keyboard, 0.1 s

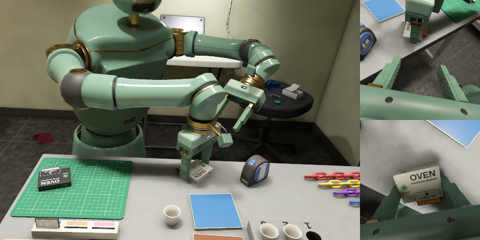R 74 484 625, 0 100 0, -66 0 -75, 69. L 158 413 750, -52 64 -57, -73 0 68, 65. Camera 500, 3 49 87, 100 -7 0

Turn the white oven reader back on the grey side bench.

R> x10
